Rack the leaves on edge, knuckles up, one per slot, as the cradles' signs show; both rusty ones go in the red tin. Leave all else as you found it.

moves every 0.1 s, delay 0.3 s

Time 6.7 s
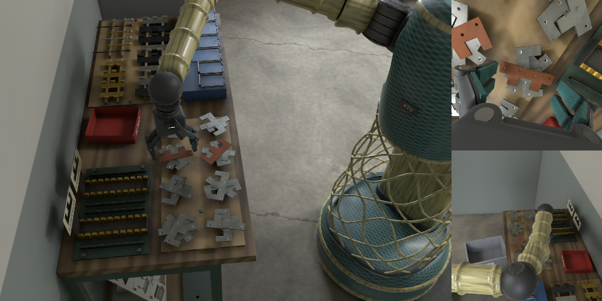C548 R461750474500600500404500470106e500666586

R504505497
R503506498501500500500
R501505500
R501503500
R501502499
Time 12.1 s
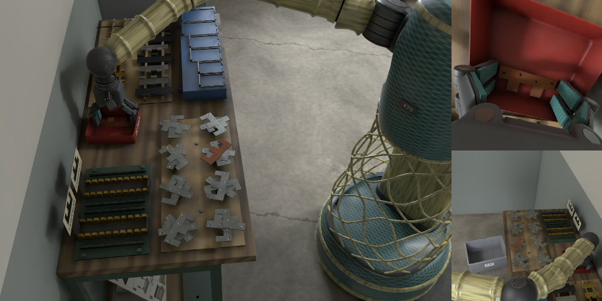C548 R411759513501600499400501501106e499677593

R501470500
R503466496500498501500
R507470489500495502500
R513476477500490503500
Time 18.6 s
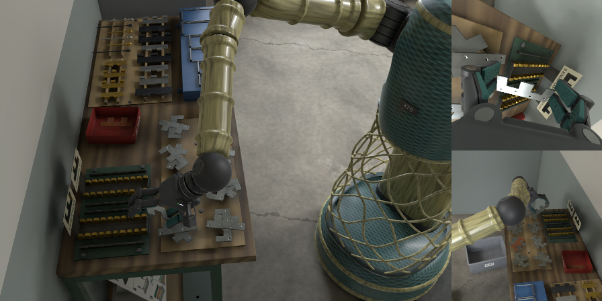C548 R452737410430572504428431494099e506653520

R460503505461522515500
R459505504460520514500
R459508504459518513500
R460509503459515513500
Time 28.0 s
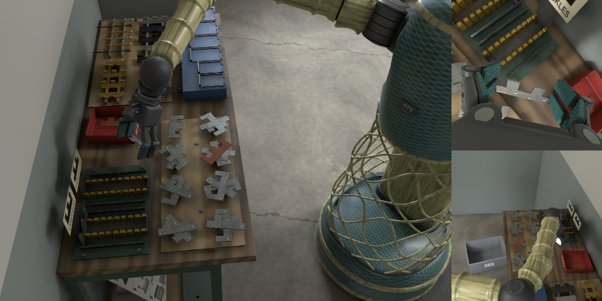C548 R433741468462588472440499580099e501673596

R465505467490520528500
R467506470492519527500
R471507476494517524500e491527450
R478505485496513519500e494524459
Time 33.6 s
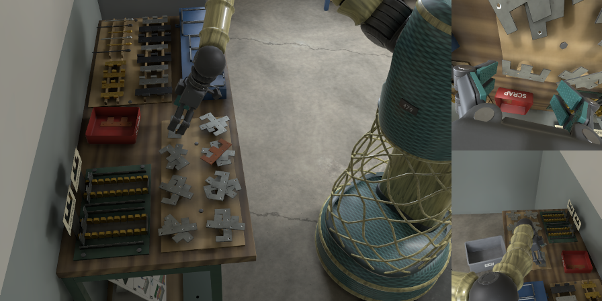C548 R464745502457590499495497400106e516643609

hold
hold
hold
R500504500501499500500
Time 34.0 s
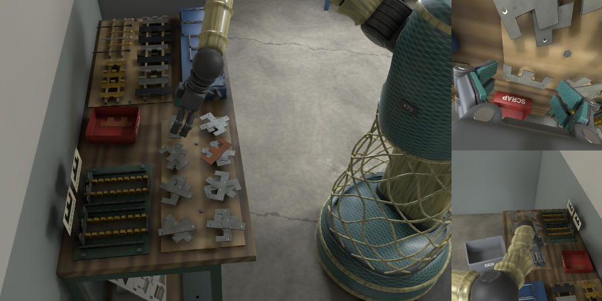C548 R464747503459591501497499400106e516643608

R500509500
R500513500
R500515500
R500513500
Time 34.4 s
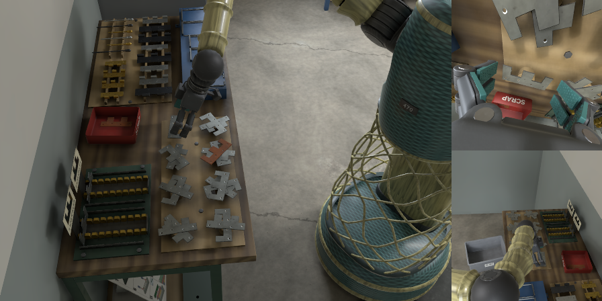C548 R464749503459591501498500400106e516643607

R501509499
R501504499
hold
hold
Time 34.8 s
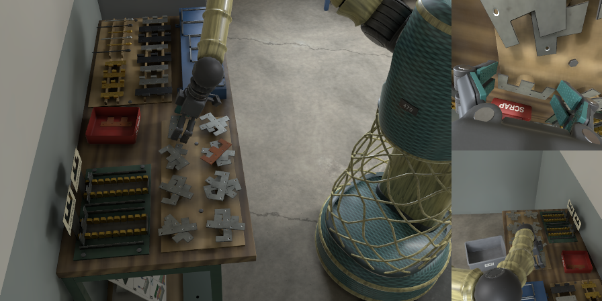C548 R464754503459591501498500400106e514645605

R500499500500500500484
hold
hold
hold
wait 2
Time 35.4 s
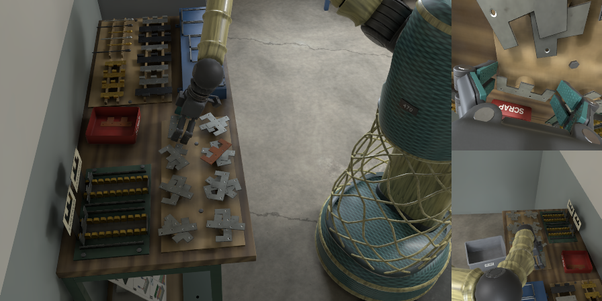C548 R464755503459591501498500400106e514645605

hold
hold
hold
R501496500
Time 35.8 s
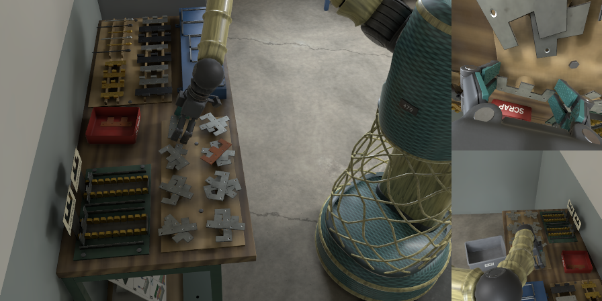C548 R464755503459591501498500400099e514645605

R501491500
R501485499
R500480499500501500500
R499480496495506499500
R496481491488513499500e503507514
R491483481480520500500
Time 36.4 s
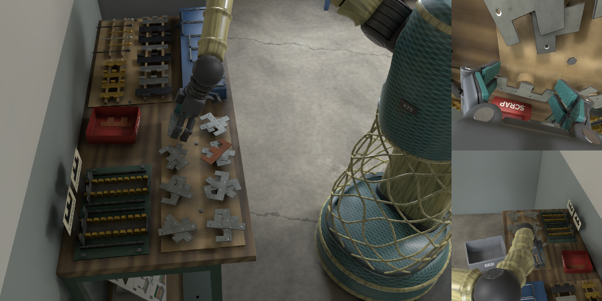C548 R464752503459591501498500400099e515644606

R485484470474525500500
R482485461472527500500
R480487456471528499500
R478490454471528500500
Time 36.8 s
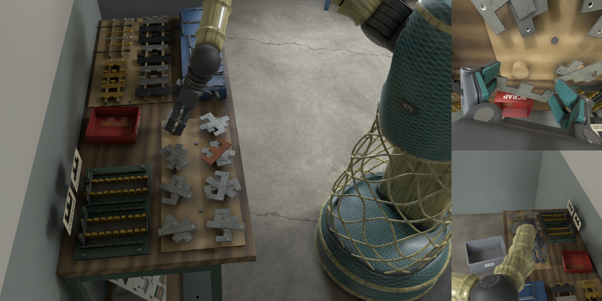C548 R462744499460591493480484403099e516646610

R476492454472528500500
R476494453472527500500e484513473
R476495452472527500500e483516472
R476497452472527500500e482519467
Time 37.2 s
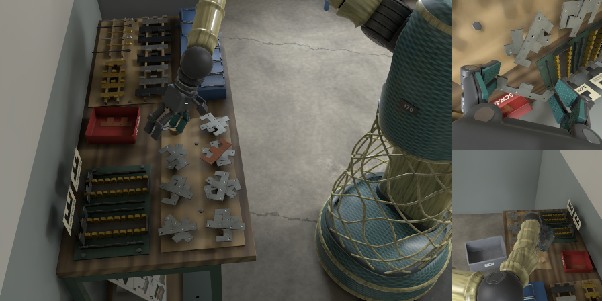C548 R454738481454585474444450434099e512648604

R476498452472527500500
R475499452472527501500
R475500453473527501500
R475502453473527501500
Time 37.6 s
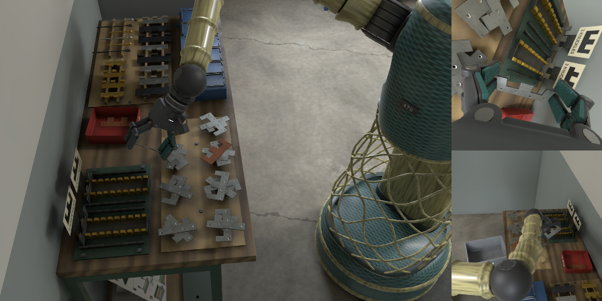C548 R443736461442573464426435486099e505654591

R474503453472527501500
R474504454472527501500
R474506455472528500500e491536444
R474508458472528500500
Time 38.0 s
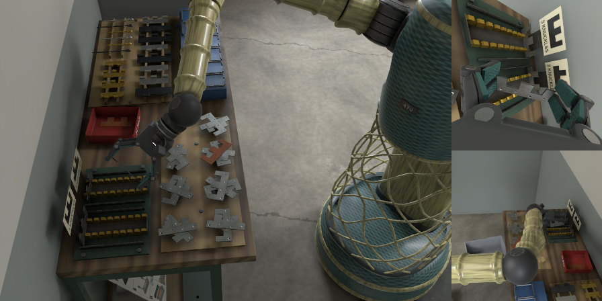C548 R432737440428559465431441542099e498663572

R475511461472528501500
R479512469476525501500
R484512479480521501500
R489509489486514501500
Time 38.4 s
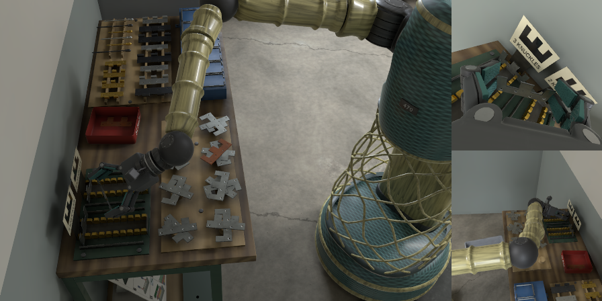C548 R420739422416548476458469585099e494678549

R494507495492508501500
R497504498496504501500
hold
R501499500500500500500
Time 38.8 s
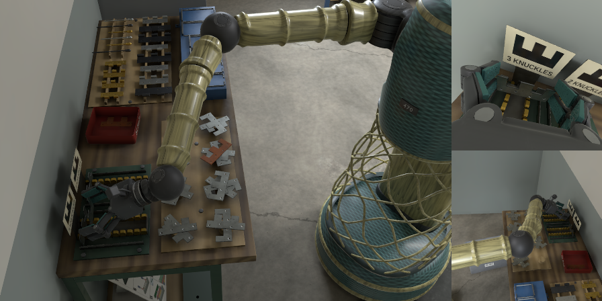C548 R412744412410543489487497599099e495689531

hold
R500500500
R501503499
R501505499500499501500
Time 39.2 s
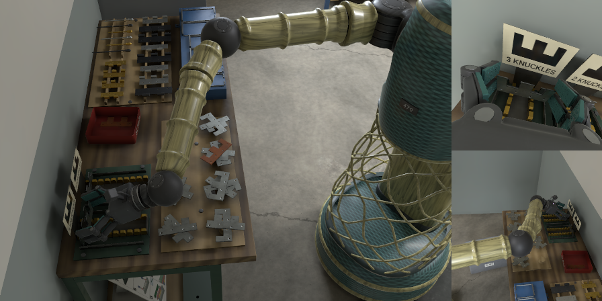C548 R412745411410542491490500600099e496690529

R501508500
R500511501
R501510500
R501508499
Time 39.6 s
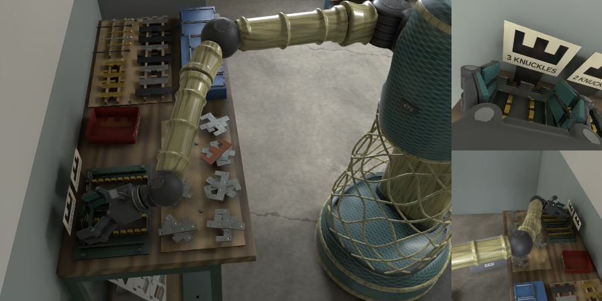C548 R412746411410542490490500599099e496691529

hold
hold
hold
hold
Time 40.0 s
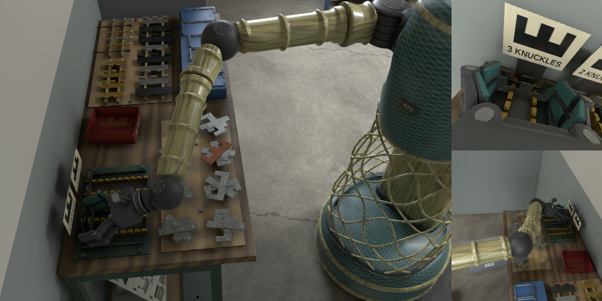C548 R412751411409541490489500599099e496693528

R500499500500500500510
R500500500500500500506
R501500500
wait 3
R501498500
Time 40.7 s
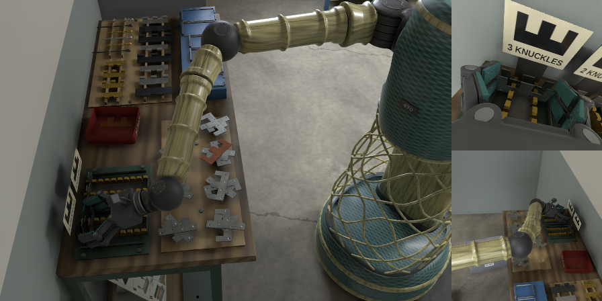C548 R412751411409541490489500599099e496693528

R504495500
R509491501500501499500
R514489502501507493500
R518489502501513486500
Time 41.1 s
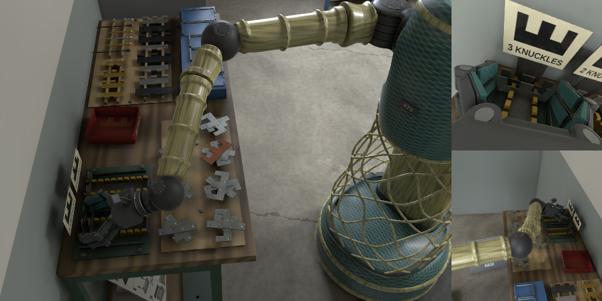C548 R412751411409541490489500599105e496693528

R527489501499520479500
R537490503496527472500
R544492503493530468500
R546494502490531468500
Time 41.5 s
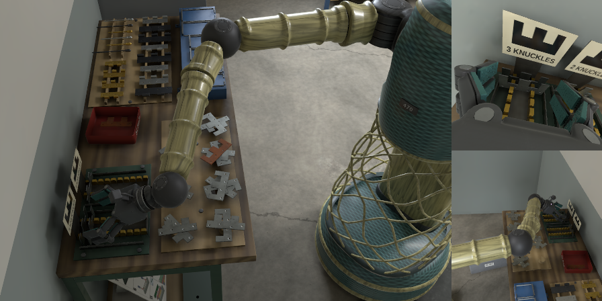C548 R417747412413550499499500600105e496690526

R546497502486532469500
R546498502482532470500e498516501
R545500502479532473500e494524519
R544502501476532475500
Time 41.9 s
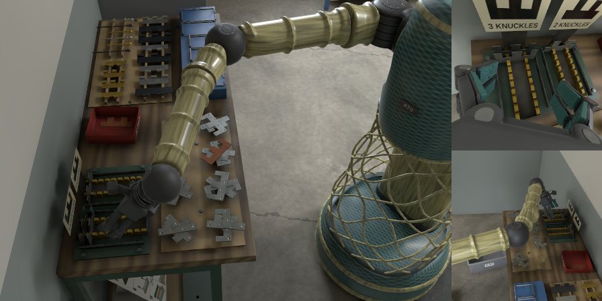C548 R434743414447582521539501592105e499689517

R541505500473532478500
R537506500471531481500
R529507501473527486500
R520507500477522490500
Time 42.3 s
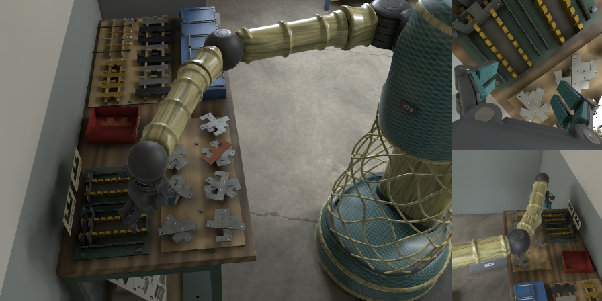C548 R454743414492599507577502563105e497698524

R512507499484515494500
R506506499490509496500
R502503499495505498500
hold
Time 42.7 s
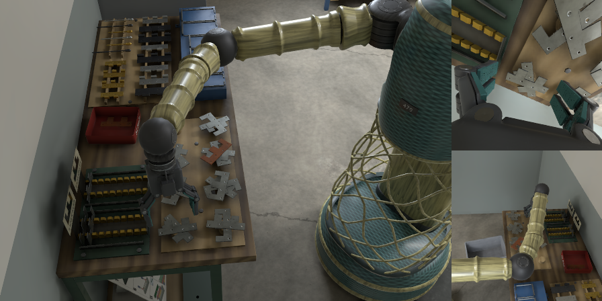C548 R466746414507595469596502528105e494711546

hold
R501504500499500499500
R502509501
R502514501
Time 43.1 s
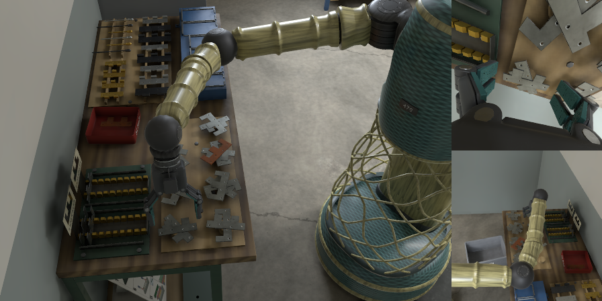C548 R468747414507592460598500519105e494715552

R501515500e502511501
R501513499
R500509500
R500504500
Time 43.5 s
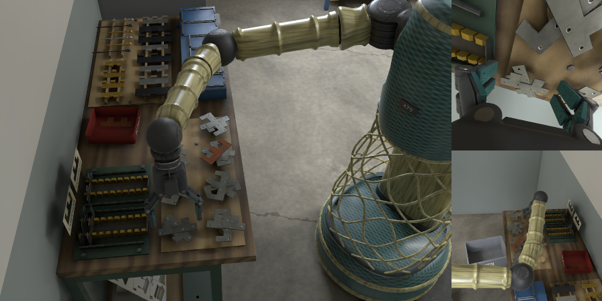C548 R468751414508591459598500518105e494717553

hold
hold
hold
R500500500500500500485
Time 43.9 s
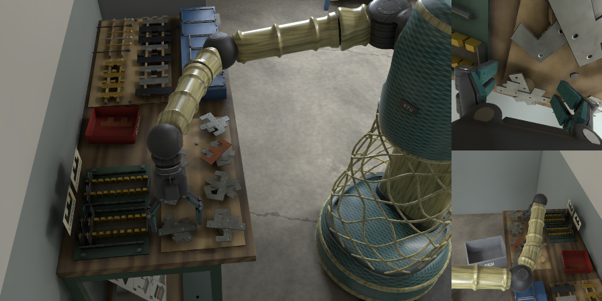C548 R468755414508591459598500519105e495719553

hold
hold
hold
R501498500
